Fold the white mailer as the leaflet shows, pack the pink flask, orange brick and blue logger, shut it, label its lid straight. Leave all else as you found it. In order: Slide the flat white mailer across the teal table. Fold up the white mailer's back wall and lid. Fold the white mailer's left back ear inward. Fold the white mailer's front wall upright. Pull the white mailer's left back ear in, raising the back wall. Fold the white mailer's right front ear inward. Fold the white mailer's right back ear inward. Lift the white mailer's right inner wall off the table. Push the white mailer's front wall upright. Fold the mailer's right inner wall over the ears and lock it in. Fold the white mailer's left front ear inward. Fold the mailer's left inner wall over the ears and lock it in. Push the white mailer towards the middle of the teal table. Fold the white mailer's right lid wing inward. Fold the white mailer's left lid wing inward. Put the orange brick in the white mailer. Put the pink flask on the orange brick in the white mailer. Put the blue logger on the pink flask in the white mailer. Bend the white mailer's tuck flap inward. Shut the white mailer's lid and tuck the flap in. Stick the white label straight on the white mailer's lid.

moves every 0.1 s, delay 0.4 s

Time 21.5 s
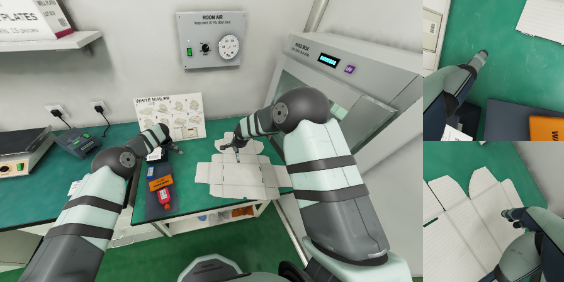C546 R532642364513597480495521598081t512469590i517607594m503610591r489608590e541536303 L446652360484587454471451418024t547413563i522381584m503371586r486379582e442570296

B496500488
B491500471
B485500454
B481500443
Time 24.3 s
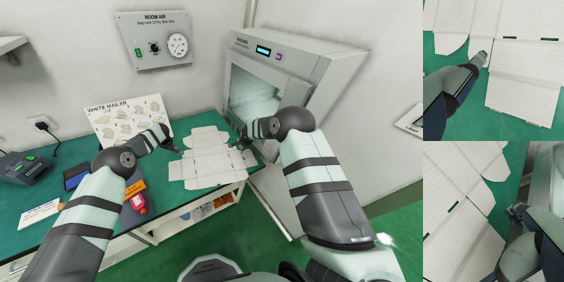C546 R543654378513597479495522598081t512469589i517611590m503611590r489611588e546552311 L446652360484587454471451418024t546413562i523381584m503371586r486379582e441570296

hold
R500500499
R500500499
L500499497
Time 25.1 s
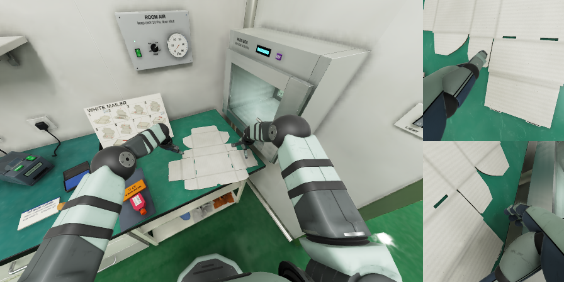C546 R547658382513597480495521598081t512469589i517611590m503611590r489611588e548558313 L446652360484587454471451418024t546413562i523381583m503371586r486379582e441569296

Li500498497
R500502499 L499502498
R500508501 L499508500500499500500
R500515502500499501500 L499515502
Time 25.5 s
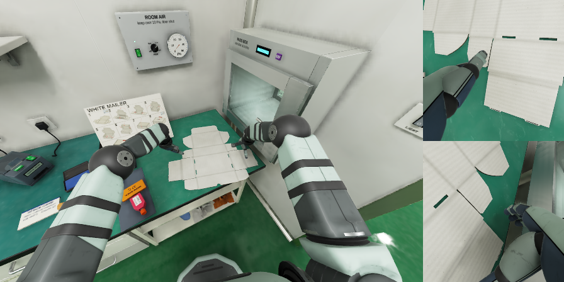C546 R547658382513597480495521598081t512469589i517611590m503611590r489611588e548558313 L446651360484587454471451418025t546413562i523381583m503371586r486379582e441568296

R500522503500498501500 L499522503500499501500
R500524502 L500524502
R499521499500499500500 L502521499
R499515496 L502515496
R498509493 L502509494
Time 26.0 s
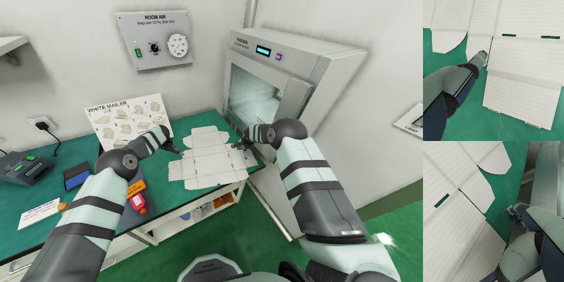C546 R547661383513597480494521598081t512469589i517611590m503611590r489611588e548562314 L446655361484587454472451418025t546413562i523381583m503371586r486379582e443573297

R498504490500499500500 L500504491500500500500
R497500488500497501500 L500501484499500500500
R497500484500494502500 L498500476498500500500m501501502
R496500481500492502500i501499500m501499501 L495499467m502503503
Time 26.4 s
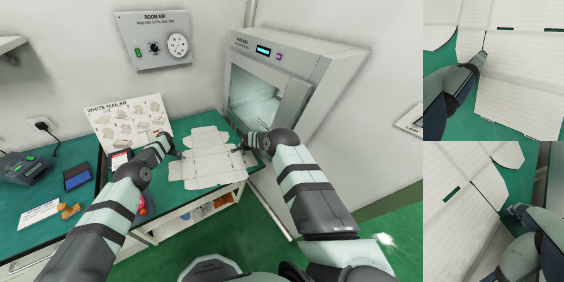C546 R546671383513597480492522597081t512469589i517611590m503611590r489611588e548570314 L447664361484587453472450418025t546413562i523381583m503371586r486379582e446585296

R494499479499490502500 L493499461498500501500m502504504e466473496
R494499477499488503500 L492499458m502504504e466478493
R494500477498487503500 L492500456e466481490
R494500478498487503500m500498501 L493500456m502503503e469485489
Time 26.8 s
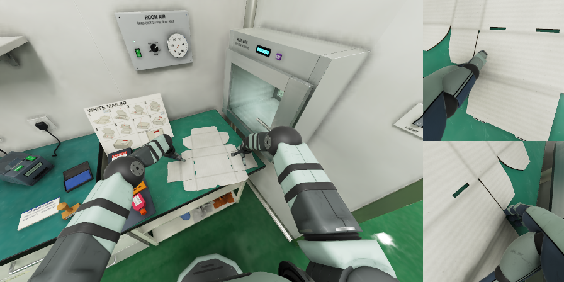C546 R545672378512597481488521597081t512469589i517611589m503612590r489611588e548567314 L447666357484587453472450418026t546413562i523381583m502368582r486379582e441578296

R494500478498488503500m500498502 L494500457m502502503
R494500479498488503500 L493500458
R493501478498489502500 L493500457
R491501477498491501500i502500501 L493501457
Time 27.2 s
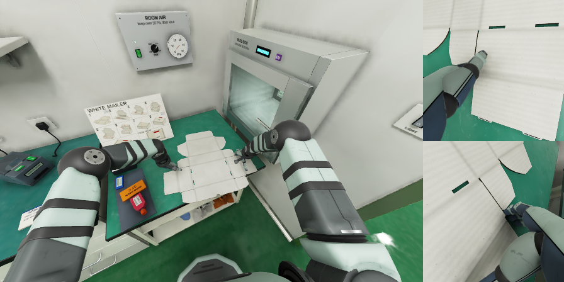C546 R543672370512598482471521593081t512469589i517610589m503611590r489611588e551562314 L444665340483586452473449418025t546413562i523381583m504371585r486379582e425566293

R492501480499494501500m502497502 L494501465m501502502
R495501489 L497500481i500499498
Rm502496502 Li500498497
R500501499
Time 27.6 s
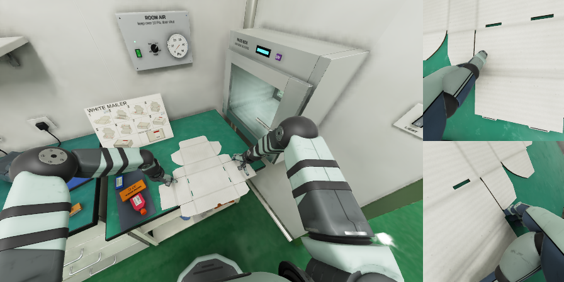C546 R541672361511598482455521587081t512469589i517610589m502612590r489611588e553559313 L441665323483586452473449418025t546413562i523380583m504371586r486379582e413560288

L500501499499501500500m500501501
R500501498498499499500 L500501499
Ri501500499
hold
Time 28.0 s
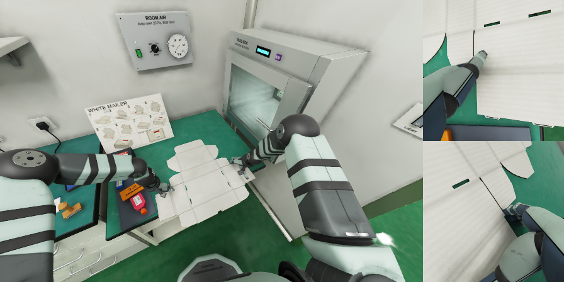C546 R539672357510598483450520584081t512469589i518610590m503611591r489611588e553557313 L440665314483586452473449418024t546413562i522381583m504372586r486379582e409558285

R500500498 L500500499
R501498499 L498499499500501499500
R502495499m501498502 L495498499502502499500m501500500
R502491499500500500500 L491496499505503498500
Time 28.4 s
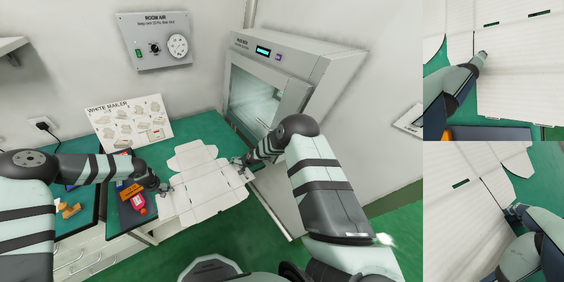C546 R539672357510598482450521584081t512469589i518610590m503611591r489611588e553557313 L439665314483586452472449418024t546413562i522381583m504372586r486379582e408558285

R497487497502499501500i499500500m499501499 L489495500507504497500
R488486493505498503500 L488496502507504497500m499499499
R477488487508497506500m499502498 L487500505508505496500
R467492482511495508500 L486503508509505496500i500499498
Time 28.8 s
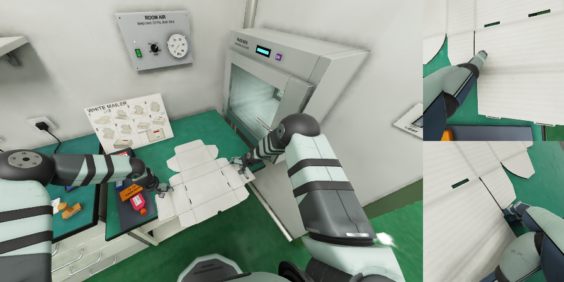C546 R539671356511598481450522584081t512469589i519610589m504609592r489611588e553556312 L438665314483587454471451418024t546413562i522381583m504372587r486379582e407558283

R460493477513494510500 L485506509509505495500i500498497
R456493476514494511500 L485507510509506495500i500498498
R457493476515494512500 L486507510509506495500
R457494475515494512500 L486507510509506495500i500498497e485515487
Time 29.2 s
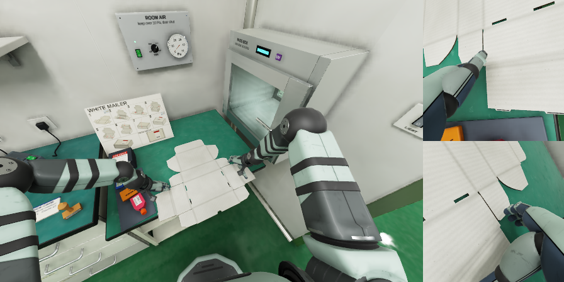C546 R534666354506599488447513584081t512469589i518610589m504610591r489611588e553552311 L434664316485592464463461416024t546413562i522380583m504371586r486379582e400557278

R458495476514494511500 L486507510509505495500i500498497
R459495477513494511500 L486507510509505495500
R463498479512494510500 L485508510509506495500i500499498
R472504484510496508500 L486508510509506495500
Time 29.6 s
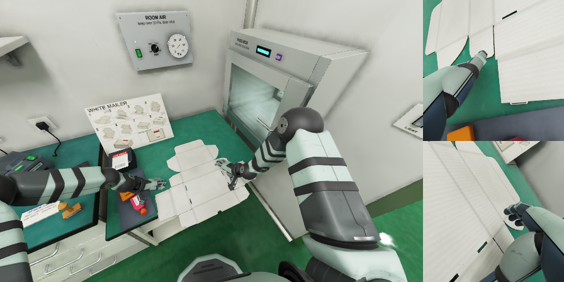C546 R515663345491599509439487578081t512469589i518610589m503611590r489611588e551552312 L428667321490597478453476415025t546413562i522380582m503371586r486379582e393561273

R481508489507498505500 L487507510509505495500
R490511493504499503500 L489506510508505495500
R497512496e501520501 L493506511507505495500
R500511498e502514501 L497506512506505496500
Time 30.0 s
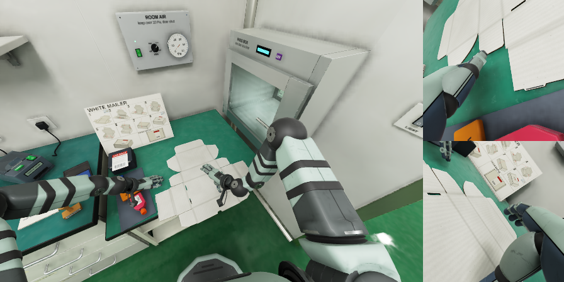C546 R497661336474593527437463568081t512469589i518610589m503611590r489611588e547562314 L421671326496600492445491417025t546413562i522380582m503371586r486379582e388567268

R501510500 L500506513505505496500
R501510499 L501507514504505496500
R502509499 L506506516504505496500
R502507499t501500499 L516506517504505497500
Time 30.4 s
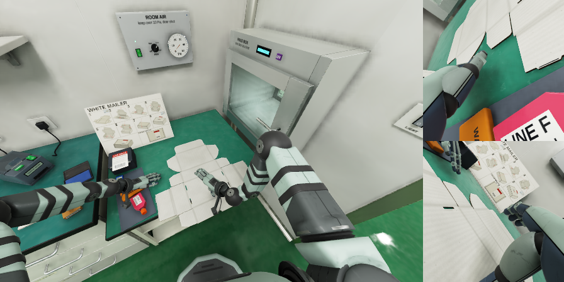C546 R491666333469590532437455564081t512469589i518610589m503611590r489611588e544574315 L417674331503600503439505421024t546413562i522381583m503371586r486379582e387574266

R502505499 L527504521504506497500
L536504523504506497500
Rt501500500 L543503525504507497500
L546502526503508497500
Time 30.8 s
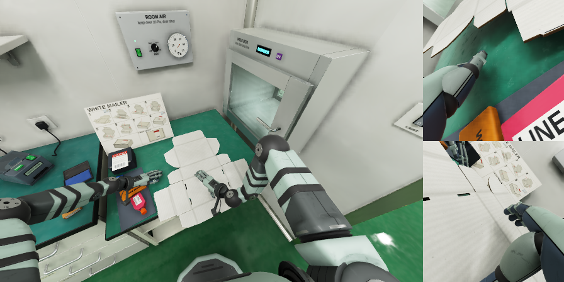C546 R491669333469590532437456564081t512469589i518610589m503611590r489611588e544577315 L417677338510599509433513427024t546413562i522381583m503371586r486379582e389580269

R500499500 L545501525502508497500
R500498500t501500501 L543500523502508498500
R500496500499500500500t500500501 L535500518502507499500
R500491500498500498500 L524499512501505499500
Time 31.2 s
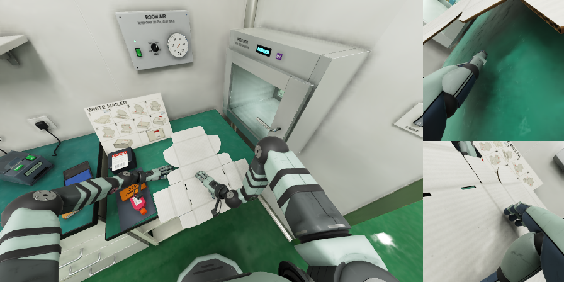C546 R491671333469590532437456564081t513469588i518610589m503611590r489611588e544578315 L431679348515598514427521434024t546413562i522381583m503371586r486379582e398587277

R500489498496500496500 L513499506501503499500
R500490492493500494500t499500500
R503493485491500491500 L501499499
R506498477489500489500
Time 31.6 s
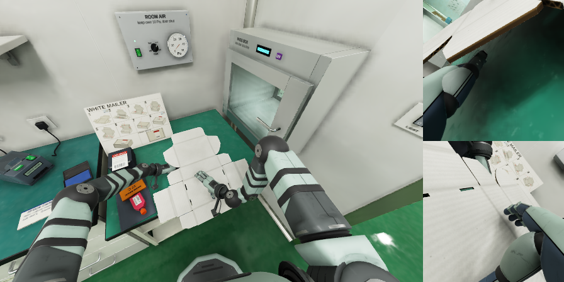C546 R491670333470590531437457564081t514468588i518610589m503611590r489611588e544576314 L449679358520597514421525444024t546413562i522381583m503371586r486379582e411594285

R507503473487500487500
R508506471486500486500
R508509475488500487500
R507512482490500489500 Li500499498
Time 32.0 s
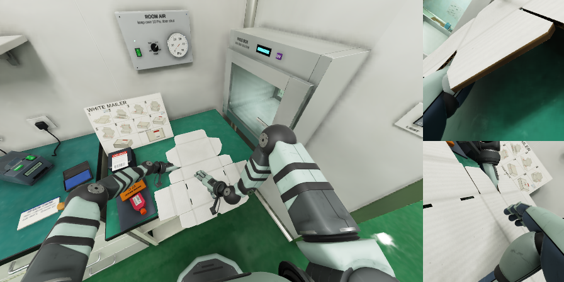C546 R492666330478595522434469568081t513468589i518610589m503611590r489611588e544565314 L452680360522597514420526446025t546413562i522381583m503371586r486379582e415596286

R505515490491500491500
R502518496492500493500
R501518499494500495500m501498502 Li501497497
R501514499496500496500m501496505
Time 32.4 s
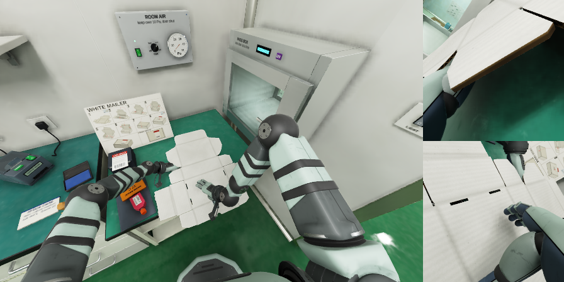C546 R495669318496600504430495571081t513468589i518610589m503611590r489611588e540557312 L452680360521597514420526446025t546413562i522380583m503371586r486379582e415597286

R502511499m502495507
Ri500498502m502493507 Lt501500500
Rm502492508
Ri500498503
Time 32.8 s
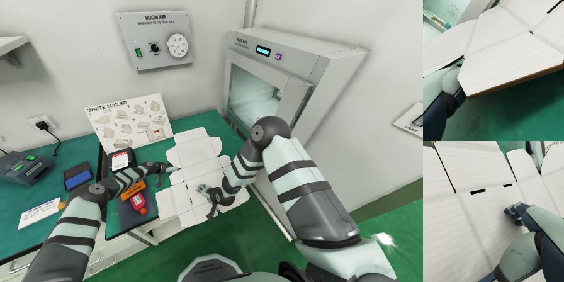C546 R496674317505600495431506572081t513468589i518611588m502615586r489612587e535558312 L452680360521597514420526446024t546413562i522381584m503371586r486379582e415597287

Rm502491508
Rm502490509 L500498500
Ri500498502m502489509 L501495500499502501500
L502492498499504501500
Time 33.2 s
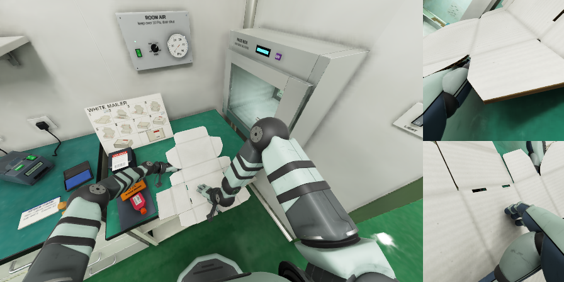C546 R496674317504600496431505572081t513468589i518611589m503615587r489612587e535559312 L452680361522597515420526446026t547413563i523379580m503371586r486379582e415597287

Ri499498501m502488509 L505487495499507502500
L507482490499510503500
Rm502487508 L509481484498510504500
Rm502487508 L510484479498507504500t501500499
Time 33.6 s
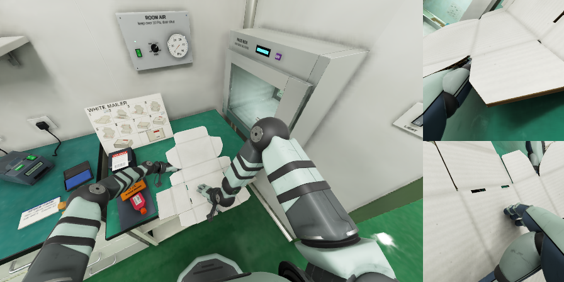C546 R496674317504600497431505572081t513468589i518611590m503614589r489611587e535559313 L452679361522597514419526447026t547413563i523378580m503371586r486379582e415597287

Ri499499500 L511489476498504504500e489474498
Rm502487509 L512495474t503500498
L512500473499500501500t506501498
Ri499500499m502486509 L511505474t507501498
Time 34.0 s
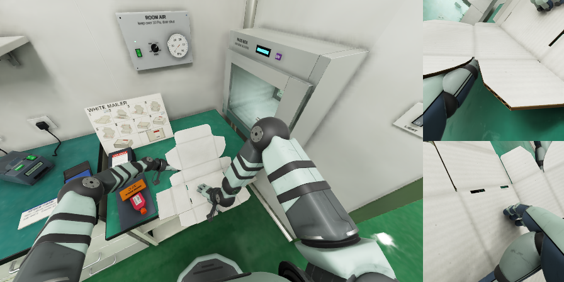C546 R496674317503600497431504572081t513468589i518609591m503613589r489611587e536559312 L454673356519598510412522457025t545413563i523378580m503371586r486379582e413588289

L508505484t508501498
Ri500501500 L503503493t509502498
Ri500501500m502485509 L491500505
L479497514
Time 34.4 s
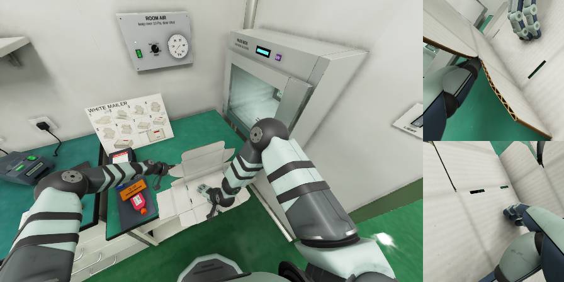C546 R496675317504600497431504572081t513468589i518609590m503612590r489611587e535560313 L459671346516598507410518459024t541411563i523378580m503371586r486379582e409580287

L467498517500500501500t506503500
Rm501484509 L459499513499500502500
L458499504497498506500t504502501
Rm501484509 L461498496496496510500t501501502
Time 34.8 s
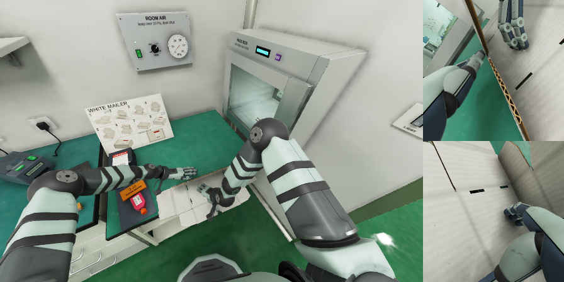C546 R495675317503600497431504572081t513468589i517610590m504612590r489611587e535560313 L459671343516598507410518459024t546411560i523378580m503371586r486379582e407579287

Rm501484509 L468497489494494513500
L474496484492493515500t501501501
L477495482491494515500
Rm501483509 L480496482491494515500t501501501
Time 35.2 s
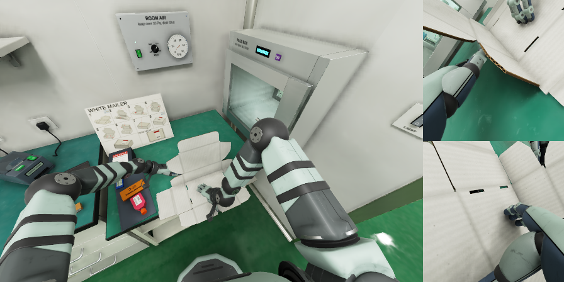C546 R496675317504600497431504572081t513468589i517610590m504612590r489611587e535560313 L443671348512599505410513458026t550413561i523378580m503371586r486379582e406579285

L487497488494496511500t500501501
Rm501483510 L495499495t498499500
Lt497498500
hold
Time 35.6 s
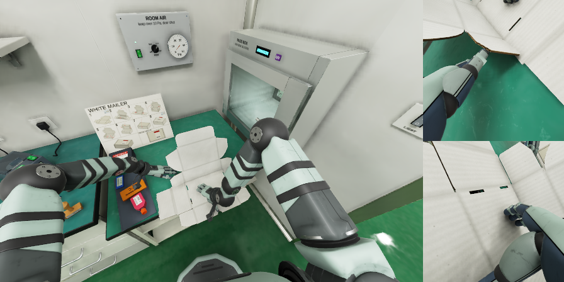C546 R495675317504600497431504572081t513468589i517610590m503612590r489611587e535560313 L430669342491599494414490449026t549414562i523378580m503371586r486379582e404568285

Rm501482510
hold
L501500501
L502500503
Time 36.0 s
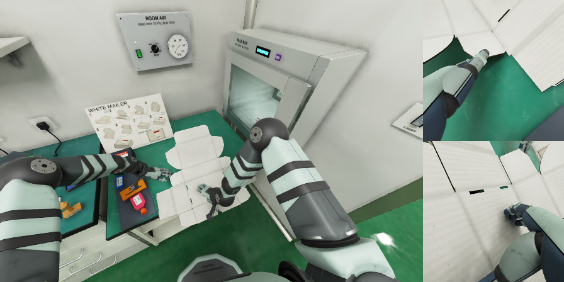C546 R495675317504600497431504572081t513468589i517610590m503612590r489611587e535560313 L426668338482598489418479447026t549414563i523378580m503371586r486379582e406564285

hold
hold
hold
L503500495500500501500e497500498
L506499489499499502500
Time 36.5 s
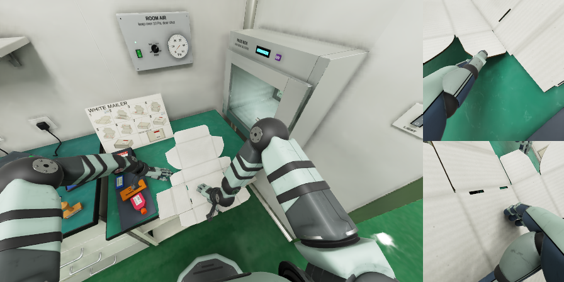C546 R495674318503600498431504572081t513468589i517610590m503611590r489611587e535560313 L427668339482598489418479447026t547413563i523378580m503371586r486379582e406565285

Rm502482509 L510497481497499504500i500501501
L514494475496498505500
Rm502482509 L519488476496496506500
L523483479496493507500i501499499
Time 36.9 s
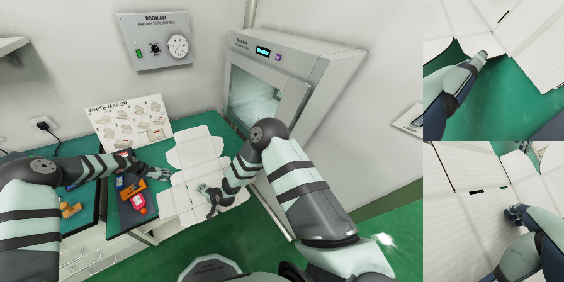C546 R495674317503600498431504572081t513468589i517610590m503611590r489611587e535559313 L427668338481598488418478447026t547413563i523378580m503371586r486379582e406564285

L527481483495489506500i501500499
L530481487495486505500i501499498
L532483492495484504500
L533487495495483504500i501499499
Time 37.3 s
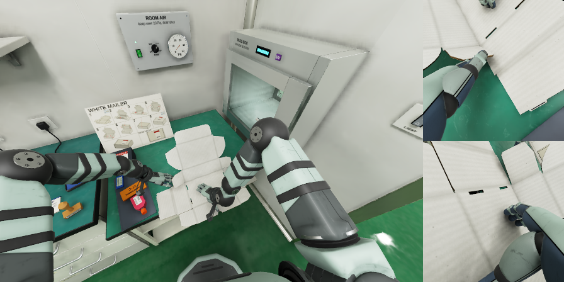C546 R495674318503600498431504572081t513468589i517610590m503611591r489611587e536559313 L434664328475595482423469444025t547413563i522380582m503371586r486379582e407557284

Rm501482509 L533490498495483504500i501500500
L533491501494483504500
L532493504493483504500
L532495507492483504500i500499499m501499499
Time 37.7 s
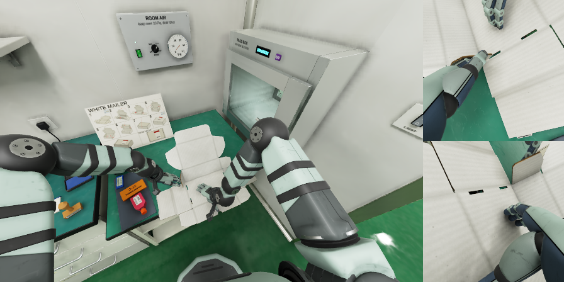C546 R495674318503600498431504572081t513468589i517610590m504611590r489611587e535559313 L446657322473591470439459432025t547413563i522380581m503371586r486379582e414549286

L530500510493482503500
L528505512495482502500m502498498
L524510514497483501500
L519513514498484500500i500500501
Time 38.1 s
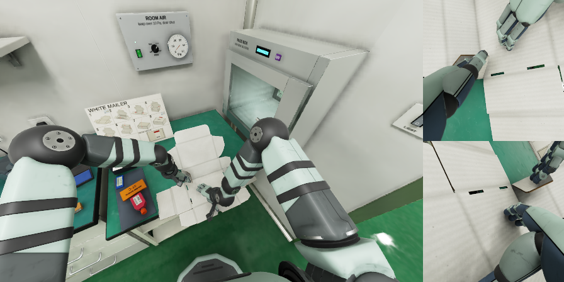C546 R495674318503600498431504572081t513468589i517610590m503611590r489611587e535559313 L460653323477586455461449423024t547413563i523380581m502372587r486379582e427547290

L512510509499489500500m501499498
L505504502501495500500m501500499
L498496488502503500500m501499499e488493497
R504510495 L491487474503510499500
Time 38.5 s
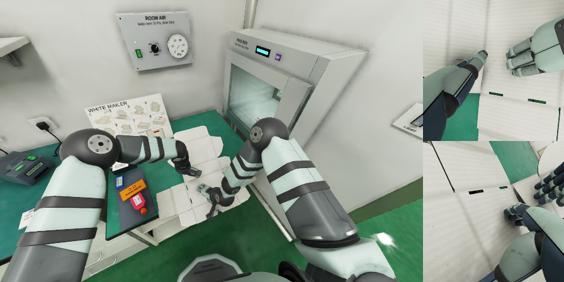C546 R495674318503600497431504572081t513468589i517610590m504611590r489611587e535559313 L471656328488582444483443420025t547413563i523379581m504371586r486379582e439553294

R503504496 L485480466505515498500
R503497496 L480476464507517498500m499501501
R502486497 L475474465509517497500
R502479498m500486506 L475475469509515496500m499501501
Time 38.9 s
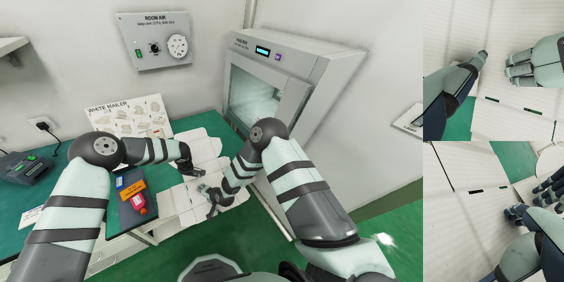C546 R495674317503600497431504572081t513468589i517610590m504611590r489611587e535559312 L473656325490583445486444418026t547413563i523379581m505370584r486379582e440556295

R500483500m499502499 L485484480505509498500
Rm499513494 L495494492
Rm499515493 L501500499499501500500
Rm500511494
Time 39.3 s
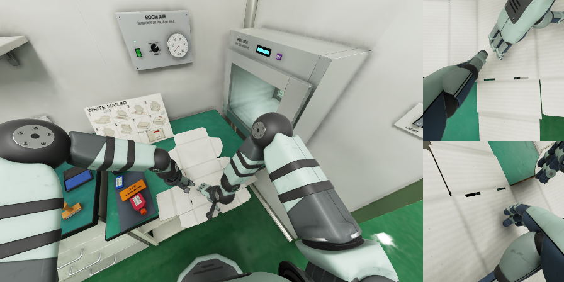C546 R496670316507600493431509572081t513468589i517610590m504596599r489611587e535555310 L464646311482589459464455418025t547413563i523379582m504371585r486379582e426542286

L501501499500500500500
hold
Rm500501499
L500499499
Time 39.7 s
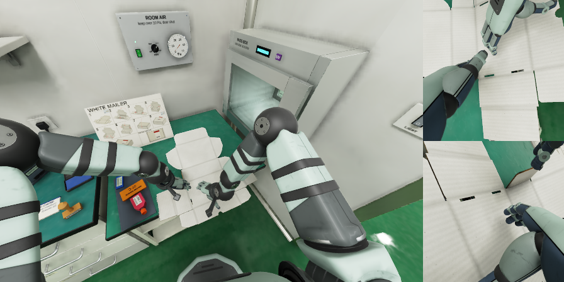C546 R496667317508599492431511571081t513468589i517610590m503607593r489611587e536551309 L461643308481591462459458419025t547413563i523379582m504371586r486379582e420538282

hold
R500500500
R500500500
R500500500
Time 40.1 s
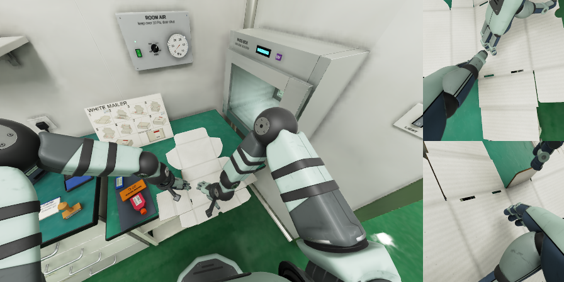C546 R496667317508599492431511571081t513468589i517610590m504611591r489611587e536551310 L462643308481591463459458419025t547413563i523379582m504371586r486379582e420538282

hold
hold
B500499501
B498492508
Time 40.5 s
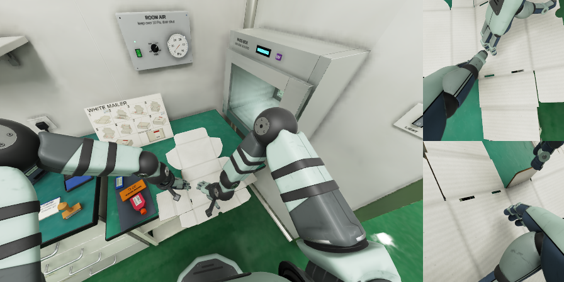C546 R496667317508599492431511571081t513468589i517610590m504611591r489611587e536551309 L461643308481591463459458419025t547413563i523379582m504371586r486379582e420538282

B495478522
B492463537
B490452548
B488446554
B488445555
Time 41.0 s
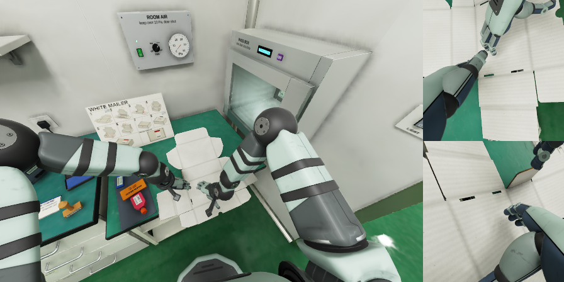C546 R497667317508599492431511571081t513468589i517610590m504611591r489611587e537551309 L462644308481591462459458419025t547413563i523379582m504371586r486379582e421538282

B490451550
B492460542
B495473528
B498488512
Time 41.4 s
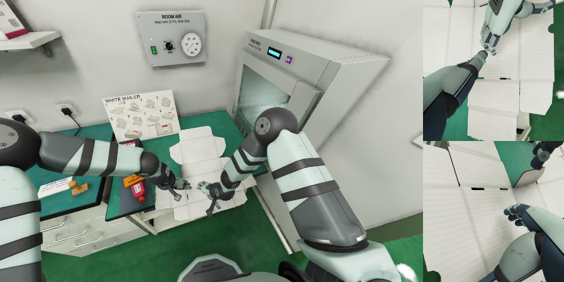C546 R496667317507599492431511571081t513468589i517610590m504611591r489611587e535551310 L462643308481591463459458419025t547413563i523379582m504371586r486379582e418537284

hold
L497500498
hold
hold
